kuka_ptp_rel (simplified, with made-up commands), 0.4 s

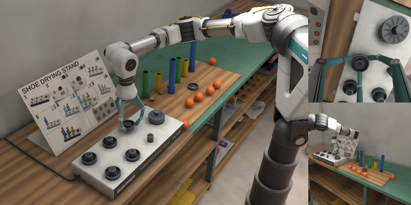R joints 63 47 -68 85 -108 89 89, 559 -237 907, 0 1 -100, -58 82 0, 52, tips 0 -32 199, 28 16 199, -29 17 199. Torso joints 440. Base. Camera 578 773 1742, -10 -80 -58, -99 12 1

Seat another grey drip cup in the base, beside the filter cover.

PTP_REL {A1 -0.72, A2 -0.23, A3 -0.23, A4 -0.51, A5 -0.45, A6 -0.92, A7 -0.20}
GRIP(37.4)
